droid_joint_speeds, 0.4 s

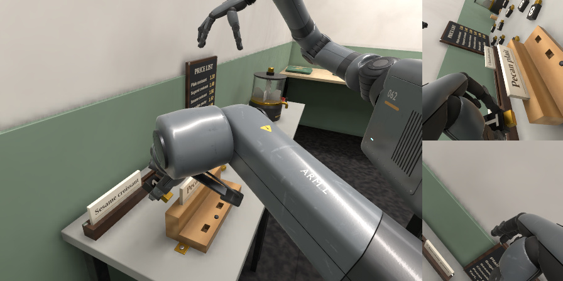R joints 63 84 -22 117 84 -95 46, 539 -279 351, 0 0 -100, 100 0 0, 96, tips 17 -13 122, 29 106 124, 6 107 125, -18 107 121. L joints 40 73 -34 121 89 -48 -46, 583 146 125, 51 -7 -86, -3 99 -10, 13, tips 16 -25 123, 25 -65 125, 6 -44 64, -13 -42 57. Torso joints 603. Camera 438 497 412, 13 -89 -45, -98 -17 5

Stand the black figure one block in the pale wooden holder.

[0.00, 0.00, 0.00, 0.00, 0.00, 0.00, 0.00, 0.00, 0.000, 0.000, 0.000, 0.000, 0.000, 0.000, 0.000, 0.000, 0.000, 0.000, 0.000, 0.000, -0.92, 0.50, 0.38, 0.68, -0.78, 1.01, 0.21, 1.00, 0.000, 0.000, 0.000, 0.000, 0.000, 0.000, 0.000, 0.000, 0.000, 0.000, 0.000, 0.000, 0.000]
